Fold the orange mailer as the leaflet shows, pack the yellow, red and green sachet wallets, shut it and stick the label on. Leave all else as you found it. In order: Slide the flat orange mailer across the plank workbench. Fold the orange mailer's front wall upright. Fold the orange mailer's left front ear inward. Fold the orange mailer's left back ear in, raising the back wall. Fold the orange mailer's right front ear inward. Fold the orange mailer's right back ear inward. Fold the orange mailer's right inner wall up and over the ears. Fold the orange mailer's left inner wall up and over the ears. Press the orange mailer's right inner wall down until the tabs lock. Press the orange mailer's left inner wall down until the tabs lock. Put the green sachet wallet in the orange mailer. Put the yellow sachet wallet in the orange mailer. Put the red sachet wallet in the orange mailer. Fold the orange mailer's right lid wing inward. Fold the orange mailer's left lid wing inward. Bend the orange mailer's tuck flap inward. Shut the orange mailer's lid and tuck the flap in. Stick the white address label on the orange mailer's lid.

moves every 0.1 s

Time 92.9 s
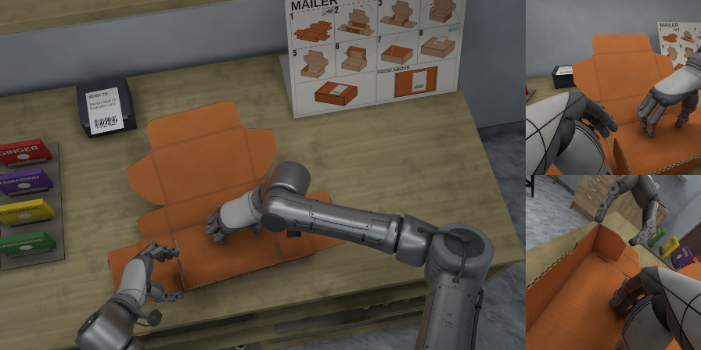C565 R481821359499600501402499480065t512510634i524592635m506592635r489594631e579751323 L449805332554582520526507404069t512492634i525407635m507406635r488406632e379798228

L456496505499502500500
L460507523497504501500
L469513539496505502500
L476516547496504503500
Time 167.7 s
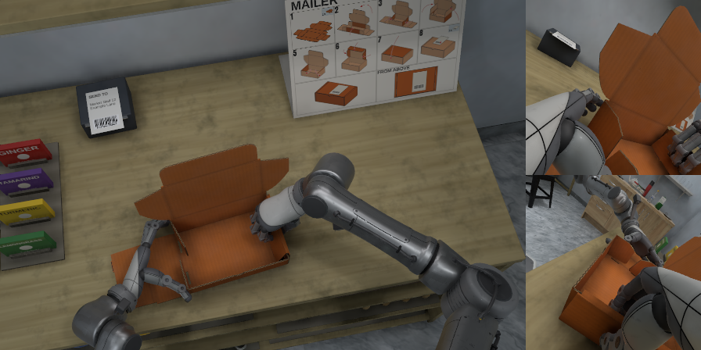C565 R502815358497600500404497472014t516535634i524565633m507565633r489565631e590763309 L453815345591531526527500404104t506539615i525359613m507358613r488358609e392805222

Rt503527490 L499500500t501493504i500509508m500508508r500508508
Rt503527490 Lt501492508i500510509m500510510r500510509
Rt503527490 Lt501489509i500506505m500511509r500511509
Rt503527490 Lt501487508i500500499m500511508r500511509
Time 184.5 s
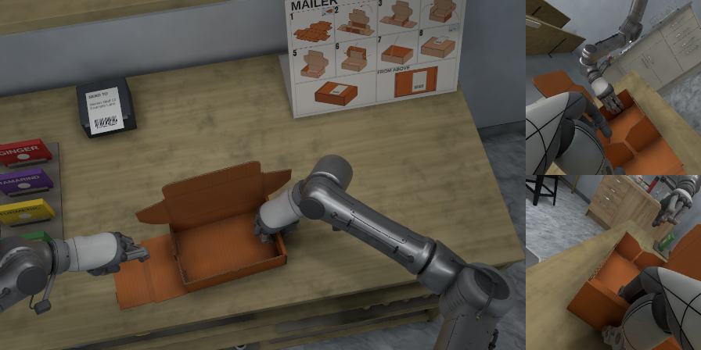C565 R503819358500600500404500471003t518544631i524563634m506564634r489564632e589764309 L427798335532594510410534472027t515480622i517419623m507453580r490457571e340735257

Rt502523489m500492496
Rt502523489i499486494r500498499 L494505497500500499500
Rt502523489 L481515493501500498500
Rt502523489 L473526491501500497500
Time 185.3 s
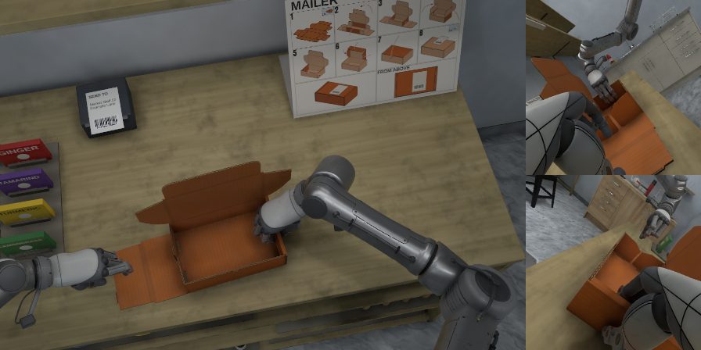C565 R503819358495600499404495471003t518544631i524563633m507564634r489564632e590765308 L416815332539591512413541473027t515480622i517419623m507453580r490457571e341748248

R507503500496500513500t502523489 L503521500500500500500e508514505
R507503500496500514500t502522489i498485494 L504515500
R506503501496500514500t502521490m500491496 L502507499
R505503500496500511500t502521490i498483493 L504501500
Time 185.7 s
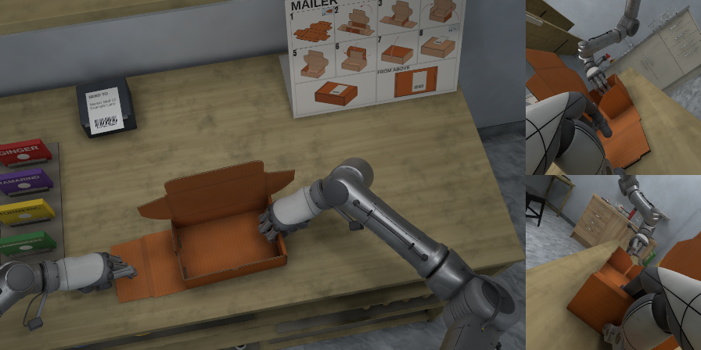C565 R504819358475597493408475472003t518546630i525565634m507565634r489565632e592768304 L417822332539591512413541473027t515480622i517419623m507453580r490457571e343752249

R503502500498500506500t502520491 L510498502
Rt502520491 L516498504
Rt502520490 L518499505
R500502499501500497500t502520490 L514500504
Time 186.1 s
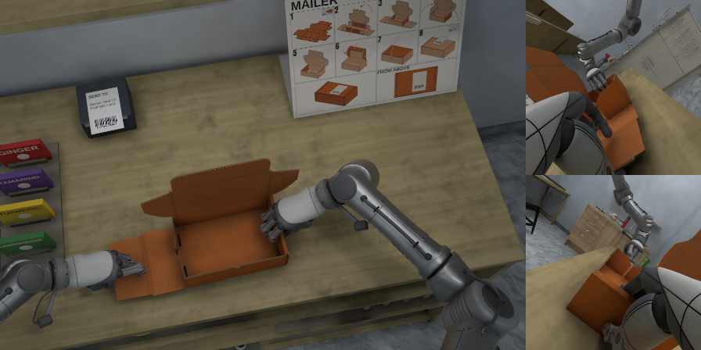C565 R505819359470595492409469472003t518546630i525565634m507565634r489565632e592769303 L423822334539591512413541473028t515480622i517419623m507453580r490457571e345753252

R498501498502500492500t502520491 L508499502
R497501498504500488500t502520491i497482492e499490510
R495501497504500486500t502520491m499490495r500497499
R495501497504501486500t502520490
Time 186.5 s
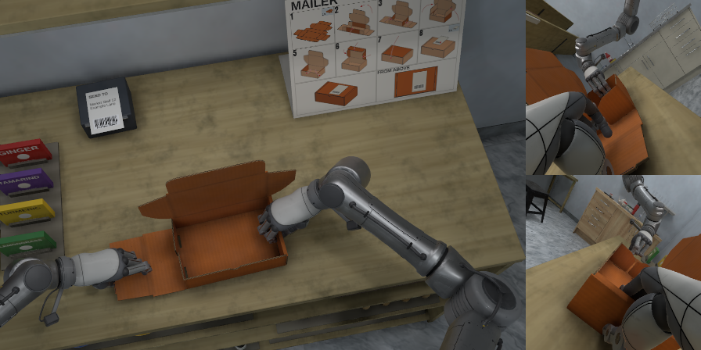C565 R504819358485599496406484471003t518545631i524565634m507564634r489565632e592766306 L425822335539591512413541473028t515480622i517419623m507453580r490457571e345753253

R495501497504500486500t502521490i498483493
R496501498504500489500t502521490m499492496r500499500
Rt502522489 Lt500499500
R499502499501500498500t502523489
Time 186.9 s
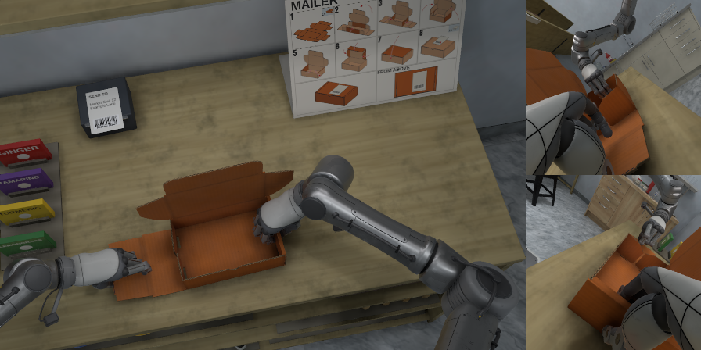C565 R503819358499600500404499471003t518544631i524564633m506564633r489564632e590763309 L425822335539591512413541473028t515480622i517419623m507453580r490457571e345753253

Rt503523489r500501500
Rt503523489
R500502499t503523489 L500496502500501502500
Rt503522490i498485494m500494497r500495498 L500489507499503505500
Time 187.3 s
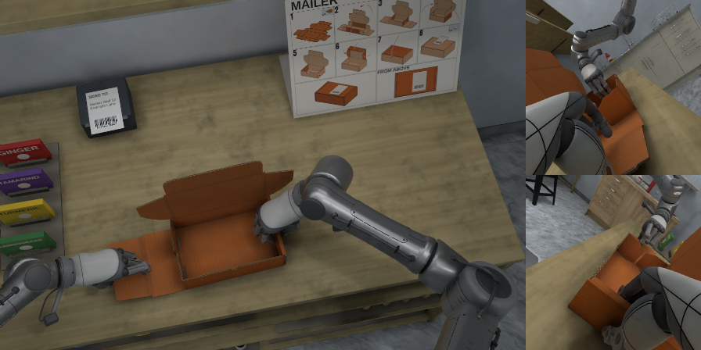C565 R503819358500600500404500471003t518544631i524564633m506564633r489565632e590763310 L425821335538592512412540474027t515480622i517419623m507453580r490457571e345753253

Rt503522490r500494498 L503482510498504508500
Rt503522490m500493497r500496499 L508475509497503511500t500499500e500468527
Rt503523489r500499500 L515470507496501513500e501461530
Rt503523489r500501500 L521468506496500514500t500498500
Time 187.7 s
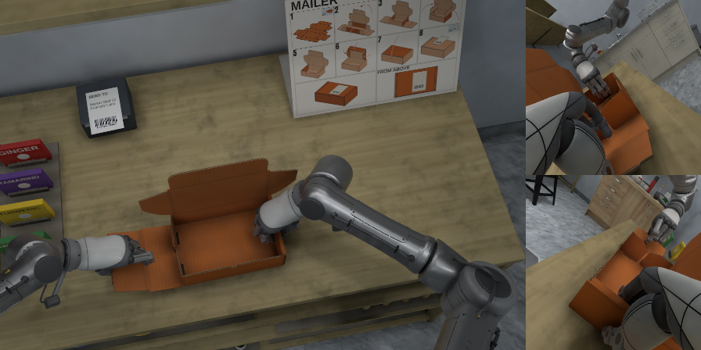C565 R503819358500600500404500471003t518544631i523563633m507563633r489562631e590763310 L427812338525597506406526476029t515481622i517419623m507453580r490457571e345741263

Rt503523489 L527470506497500512500
Rt503523489 L530473507499500507500t501496500
Rt503523489m499494498r500496498 L533477508500500503500
Rt503523489 L534482508
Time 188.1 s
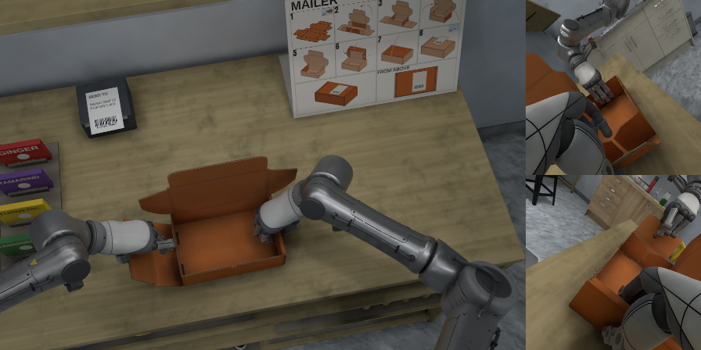C565 R503819358500600500404500471003t518544631i523564633m506563633r489563631e590763310 L438801342513599503404514475027t515479622i517419623m507453580r490457571e349732274

Rt503523489r500497499 L535486507e517497523
Rt503523489m500494497r500498500 L534490507
Rt503523489 L532494507
Rt503523489 L528498507
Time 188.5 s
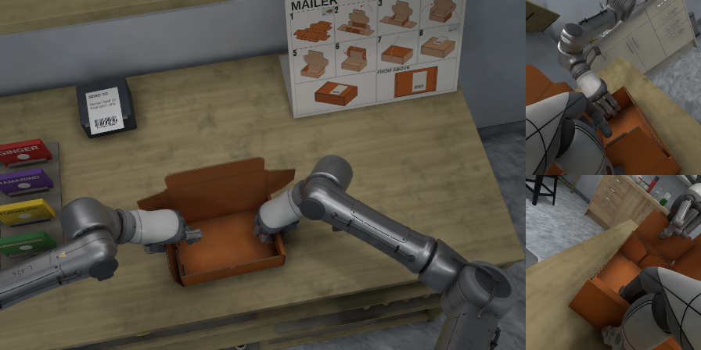C565 R503819358500600500404500471003t518544631i523564633m506563633r489563631e590763310 L452797345513599503404513475026t515478622i517419623m507453580r490457571e356732283

Rt503523489r500499500 L521500505
Rt503523489 L511500502
Rt503523489r500501500
Rt503523489 Lt501493499
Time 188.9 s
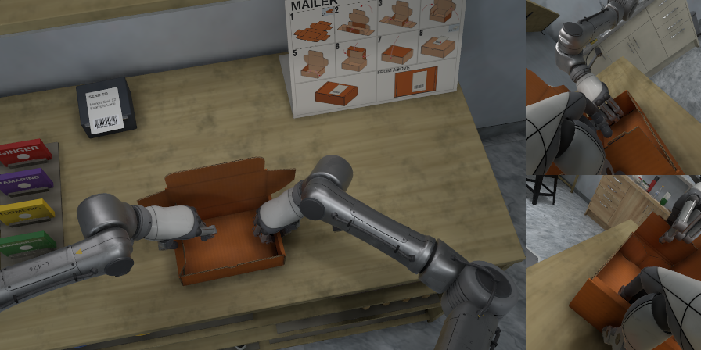C565 R503819358500600501404500471003t518544631i523564633m506563633r489563631e590763310 L458797347513599503404513475031t514483623i517419623m507453580r489457571e360733286

Rt503523489
Rt503523489r500496499 Lt502492499r499500500
Rt503523489 Lt502491498
Rt503523489r500498499 Lt502490498
Rt503523489r500501500
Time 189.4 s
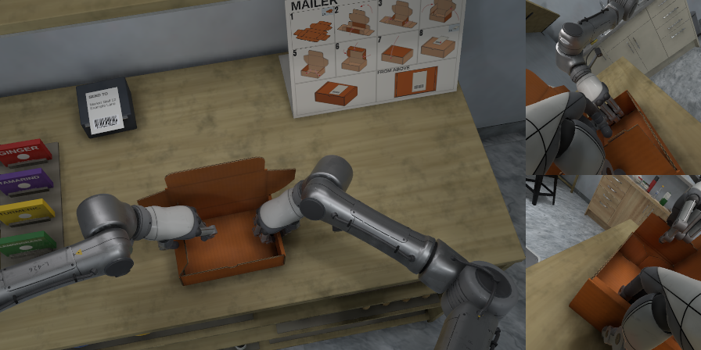C565 R503819358500600501404500471003t518544631i523564633m506563633r488562631e590763310 L458797347513599504404514475029t514481622i517419623m507453580r489456571e360733286

Rt503523489 Lt502491499
Rt503523489r500499500 L490499496m500500501r501500501
Rt503523489m500495498r500496499 L469496491
Rt503523490m500494498r500498499 L452493487t501493499
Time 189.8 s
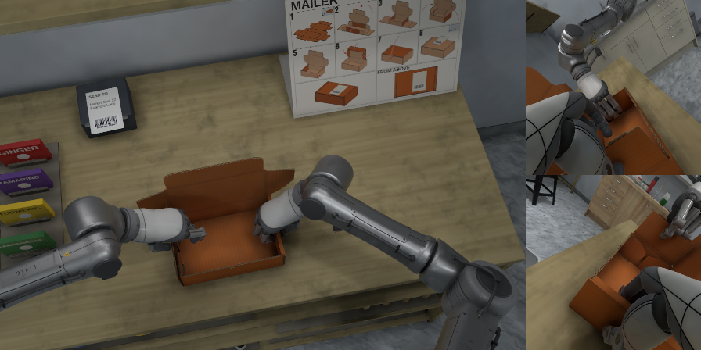C565 R503819358500600500404500471003t518544631i523564633m506563633r488562631e590763310 L450796345513599504404514475021t516474621i517419623m507453581r489456572e356732283

Rt503523490r500499500 L445490485t501498499
Rt503523489 L444490484t500500499r500500499
Rt503523489m500494497 L445491485t499505500e476483468
Rt503523489r501500500 L445494485t499506501
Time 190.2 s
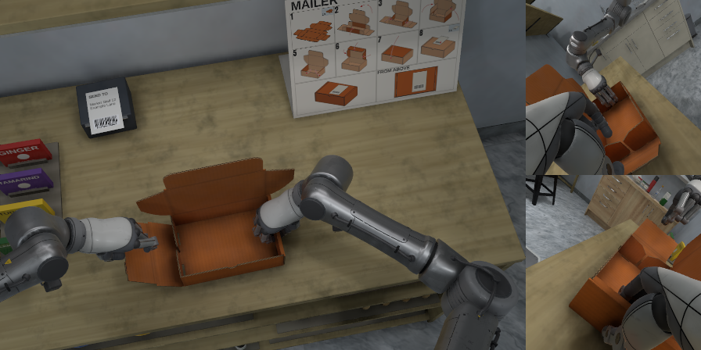C565 R503819358500600501404500471003t518544631i523564633m507563634r488563632e590763309 L427792339514599505404514475023t516475621i517419623m507453581r489456571e344725268

Rt503523489r500501500 L444496485t499506501
Rt503523489 L454498487
Rt503523489r500499499 L475499493
Rt503523489r500497499 L493500498
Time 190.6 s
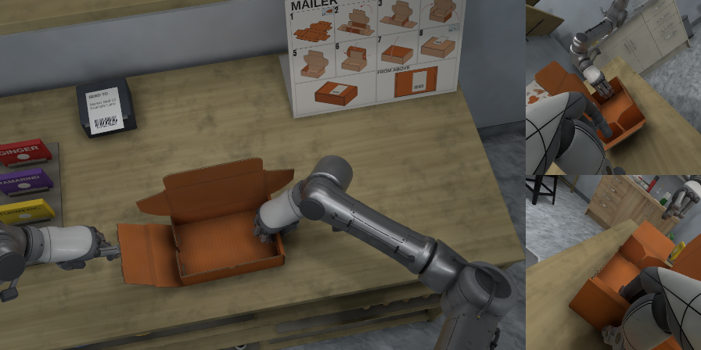C565 R503819358500600501404500471003t518544631i523564633m507563633r489563631e590763309 L412792335514599504404514475027t515479622i517419623m507453581r489456571e338722257

Rt503523489r500496498
Rt503523489r500498499
Rt503523489
Rt503523489
Rt503523489 Lt499502503i500497504m500500503r500500501
Rt503523489 Lt498509509i501487510m499497520r499502512
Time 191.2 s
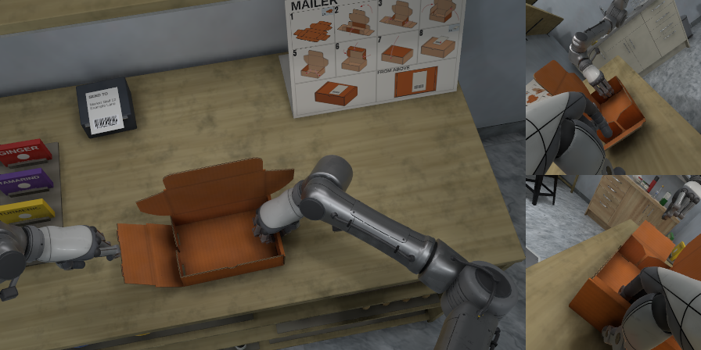C565 R503819358500600501404500471003t518544631i523564633m507563633r489563631e590763310 L412792335513599504404514475028t515480622i517418624m507453581r489456571e338722257

Rt503523489r500498500 Lt496520512i503477512m498475544r498492538
Rt503523489 Lt495526508i504475506m499449548r497455557
Rt503523489 Li506487502m501441531r498437545
Rt503523489r500501500 Li506493499m502466509r500444519
